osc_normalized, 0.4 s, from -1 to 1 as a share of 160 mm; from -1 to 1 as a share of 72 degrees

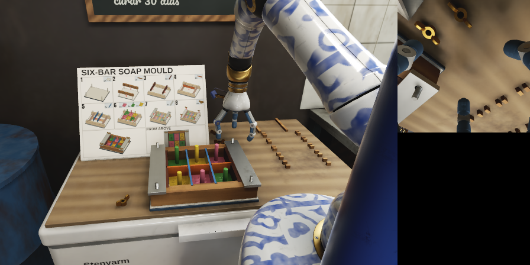R 585 82 927, 0 0 -100, 27 -96 0, 100, tips 0 -58 147, 50 29 147, -50 29 147. Base. Camera -184 301 1336, 88 -11 -46, -12 -99 1

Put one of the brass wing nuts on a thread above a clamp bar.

[0.003, 0.002, -0.027, 0.000, 0.003, -0.006, -0.41, 0.000, 0.000, 0.000, 0.000, 0.000, 0.000, 0.000, 0.000, 0.000, 0.000, 0.000, 0.000]
